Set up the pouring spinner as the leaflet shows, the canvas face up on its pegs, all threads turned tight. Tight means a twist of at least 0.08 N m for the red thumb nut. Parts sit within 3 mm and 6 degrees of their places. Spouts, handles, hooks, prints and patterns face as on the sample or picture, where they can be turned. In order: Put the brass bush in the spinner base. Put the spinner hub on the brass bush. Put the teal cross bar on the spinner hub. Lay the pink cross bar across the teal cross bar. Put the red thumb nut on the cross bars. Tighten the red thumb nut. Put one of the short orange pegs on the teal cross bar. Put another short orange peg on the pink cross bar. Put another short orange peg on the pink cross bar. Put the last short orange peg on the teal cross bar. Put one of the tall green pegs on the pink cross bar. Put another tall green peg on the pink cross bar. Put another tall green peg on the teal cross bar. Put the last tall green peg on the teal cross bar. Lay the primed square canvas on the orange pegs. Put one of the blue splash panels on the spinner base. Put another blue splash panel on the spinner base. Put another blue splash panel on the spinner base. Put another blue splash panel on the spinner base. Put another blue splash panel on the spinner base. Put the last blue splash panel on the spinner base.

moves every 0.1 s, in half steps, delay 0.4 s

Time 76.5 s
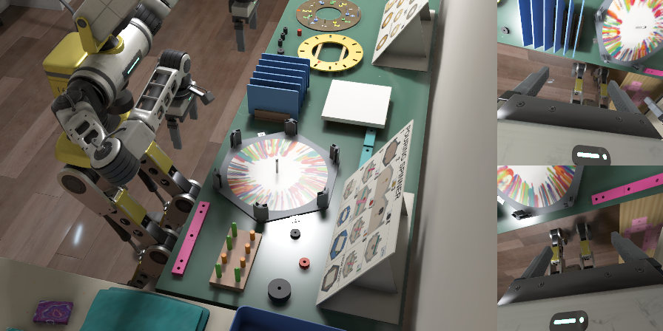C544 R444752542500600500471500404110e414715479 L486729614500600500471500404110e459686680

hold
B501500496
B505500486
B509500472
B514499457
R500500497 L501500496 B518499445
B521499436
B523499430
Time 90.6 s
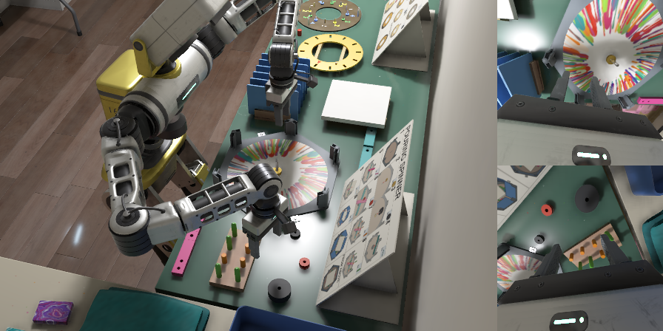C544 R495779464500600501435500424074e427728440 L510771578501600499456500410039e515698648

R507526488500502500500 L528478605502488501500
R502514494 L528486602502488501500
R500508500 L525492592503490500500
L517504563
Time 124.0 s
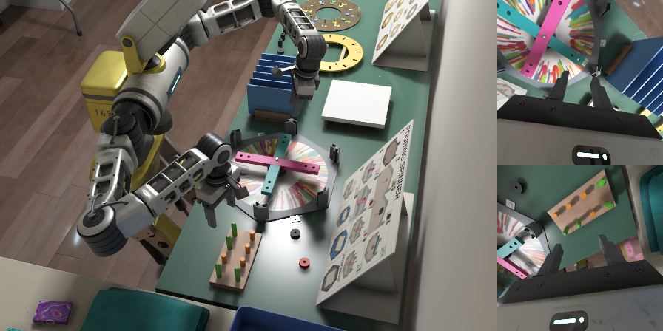C544 R467770485500600500443500418068e411727441 L517764580480598506490492599041e504713645

L489494597501466488500
R500498500 L487498596499466489500
R507490498 L488502589499470489500
R519484495 L490504576499474492500
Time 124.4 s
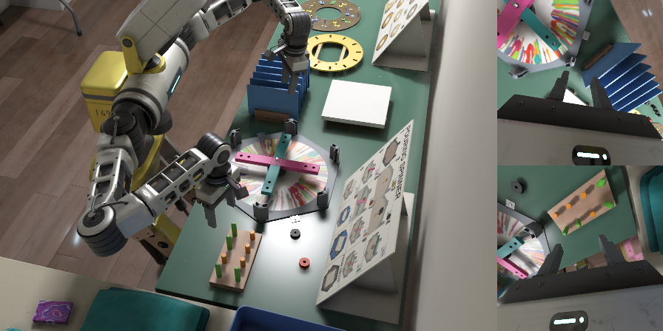C544 R467770485500600500443500418068e411727441 L514761601489599503465493593041e494712666

R548498486500498500500 L494508551499482494500
R575516477500498500477 L498510529500488497500
R593534473500498500500 L500508510501476498500
R599546473500496500500 L500502503502458501500
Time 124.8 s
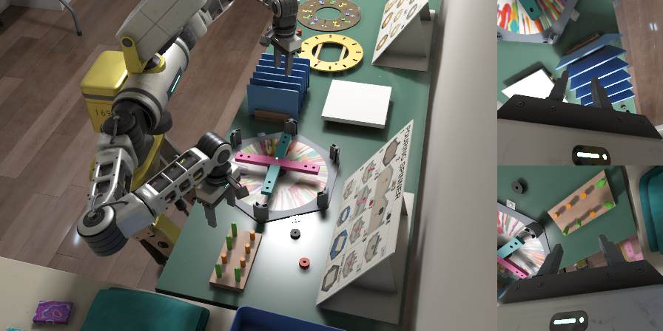C544 R468769484500600500443500418068e412727441 L511761621497600500443498582041e478717683

R597554471e569510512 L500500500502434501500
R596560473498496499500e565512517 L500500500500414500500
R593564473e569512522 L500500500500404500500
R591566474e568522527 L500500500500402500500
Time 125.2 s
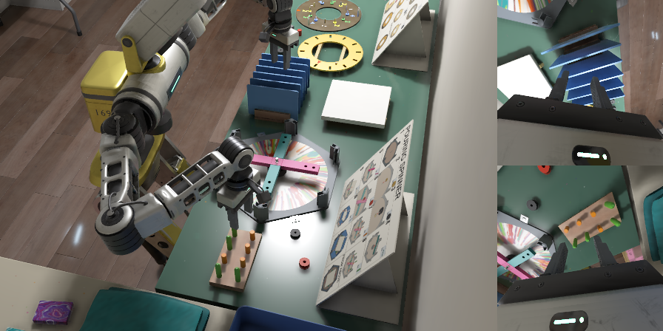C544 R482771481500600500444500417045e422728442 L510762628500600499431501572041e472721688

R578562477501498498500e556524525 L501500498500402500500
R562556482e547520524 L500500500500402500500
R540542488498498499500 L500500500500402500500
R522532494 L500500500500404500500e496490502
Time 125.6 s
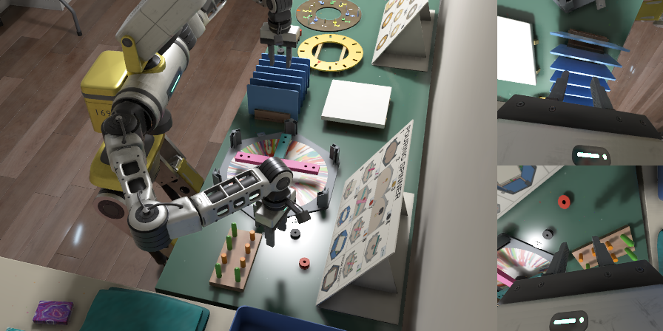C544 R502783475499600500446500416045e437730446 L510762628500600500403500523041e472721688

R510520497 L500500500500404500500
R503510500 L500498500500406500500
L500500500500422500500
L500500500500442500500
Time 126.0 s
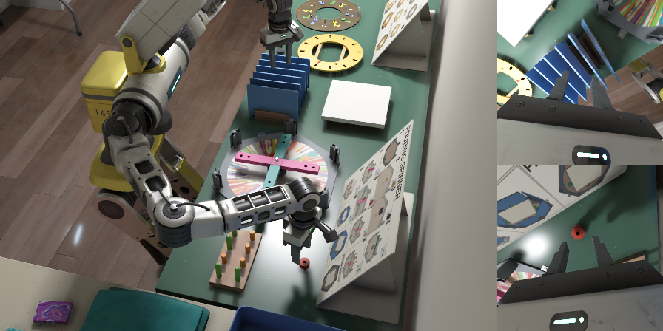C544 R516795471499600500447500415045e447734451 L510762628500600500412500453041e472720688

L500500500500468500500
hold
hold
R501512498501500498500
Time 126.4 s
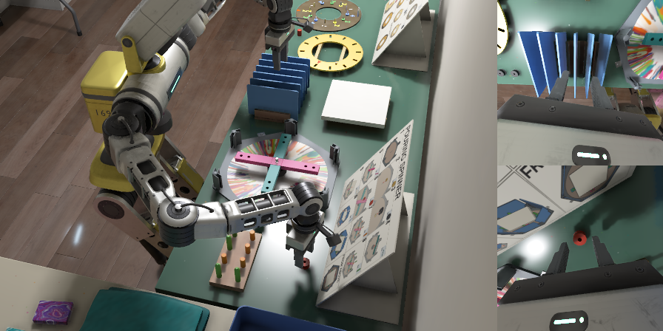C544 R517797471500600500448500415045e448736452 L510762628500600500458500409041e472719688

R501526498
R501532498
R500528500
R500518500
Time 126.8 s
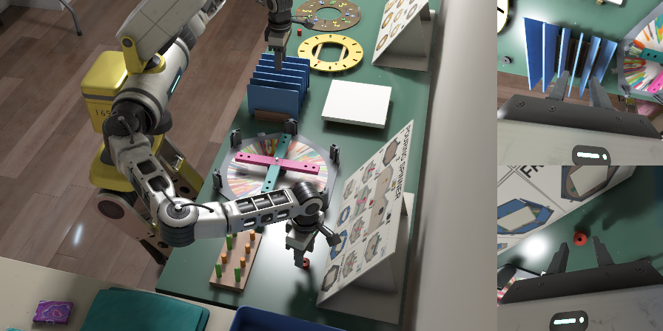C544 R517797471500600500448500415045e448736452 L510762628500600500472500404041e472719688

hold
hold
R500500500500500500460
R500500500500500500460
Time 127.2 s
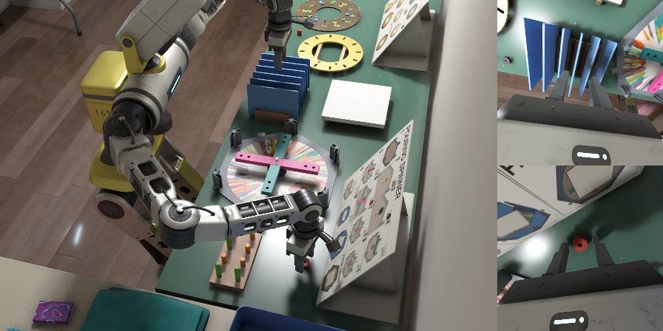C544 R517803471500600500448500415045e448738452 L510762628500600500472500404041e472719688

R500500500500500500464
hold
R500498500
R500488503
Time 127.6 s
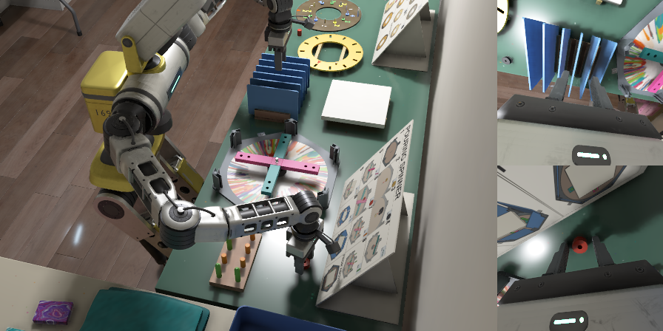C544 R517804471500600500448500415036e448738452 L510762628500600500472500404041e472719688

R498474509500496500500
R494456534500490500500
R491446558500484500500
R486446580500478500500
R484454593500474500500
